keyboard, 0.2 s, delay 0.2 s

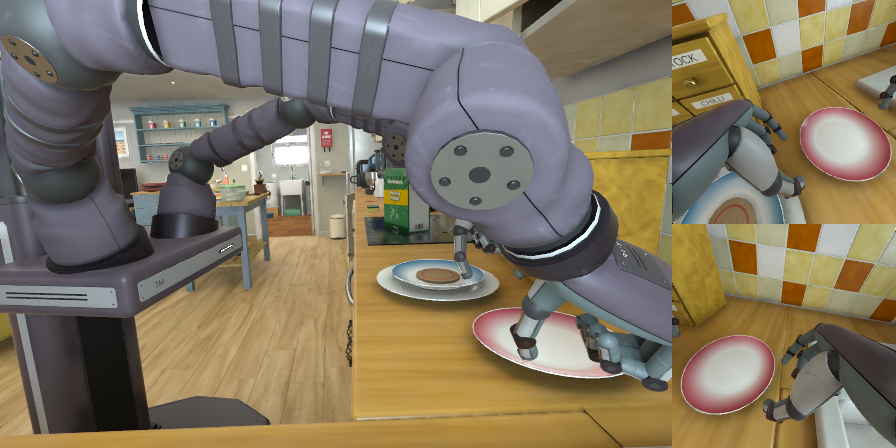R 211 176 289, 10 88 46, 98 0 -21, 38, tips 15 5 139, 15 80 141, 7 35 80, -9 33 70, -22 32 63. L 228 164 495, -3 92 -40, -100 -2 4, 38, tips 14 -4 140, 15 -79 141, 7 -35 80, -9 -32 70, -22 -32 63. Camera 231, -1 17 99, 100 4 0

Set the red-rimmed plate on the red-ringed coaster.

R> d1 L> f2 s1 q1 x1
